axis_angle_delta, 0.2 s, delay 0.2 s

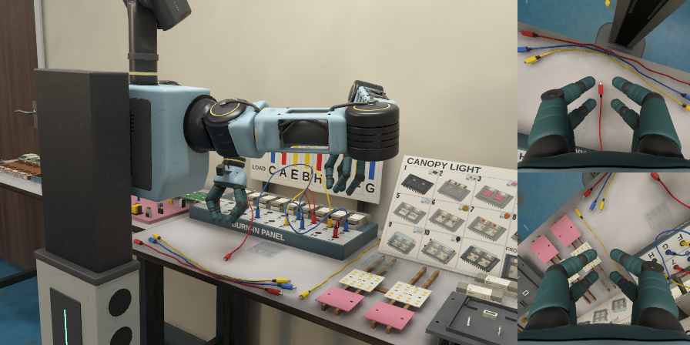R 356 -348 232, -18 13 -98, 58 82 1, 17, tips 19 -16 131, 19 16 131, -19 17 131, -19 -16 131. L 252 -77 122, -33 -7 -94, -26 96 2, 22, tips 19 19 131, 19 -19 131, -19 -19 131, -19 19 131. Base. Camera -661 -820 504, 80 56 -22, 58 -81 3

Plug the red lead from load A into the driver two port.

right position: 0.2 -0.3 0.2; rotation: -0.98 -0.16 0.15 0.4; gripper: 1.6; middle: 0.0 0.0 0.0; ring: 0.0 0.0 0.1
left position: -0.2 -0.9 -7.2; rotation: -0.96 -0.29 -0.04 0.9; gripper: 2.1; index: 0.0 0.0 0.0; middle: 0.0 0.0 0.0; ring: 0.0 0.0 0.0
base: 0.0 0.0 0.0
